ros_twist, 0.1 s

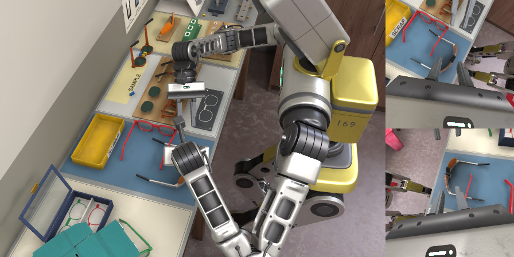R 358 51 111, -17 65 -74, 95 31 6, 26. L 336 186 139, 15 -60 -78, -98 -20 -3, 36. Base. Camera 202 827 1040, 11 -63 -77, -98 -18 1

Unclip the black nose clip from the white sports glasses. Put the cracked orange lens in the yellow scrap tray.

right_twist: {linear: {x: -0.058, y: 0.107, z: -0.064}, angular: {x: -0.29, y: 0.03, z: 0.10}}
right_gripper: {position: 0.026}
left_twist: {linear: {x: -0.017, y: -0.048, z: -0.112}, angular: {x: 0.29, y: 0.09, z: -0.64}}
left_gripper: {position: 0.036}
cmd_vel: {linear: {x: 0.000, y: 0.000}, angular: {z: 0.00}}
